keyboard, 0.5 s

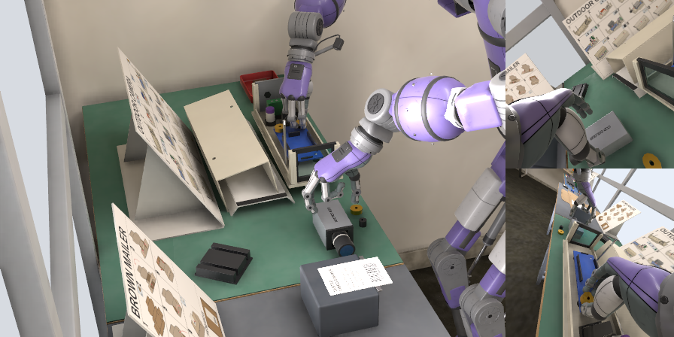R 57 921 1672, 0 100 1, -34 1 -94, 17, tips 14 30 124, 24 62 125, 6 63 125, -10 41 59. L 105 917 1323, 0 100 0, 97 0 23, 70, tips 15 -4 125, 24 -89 126, 7 -90 125, -10 -41 66. Base. Camera 959, -3 53 85, 100 6 0

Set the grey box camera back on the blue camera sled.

R> d1 e48 x15 ring 0 1 -2
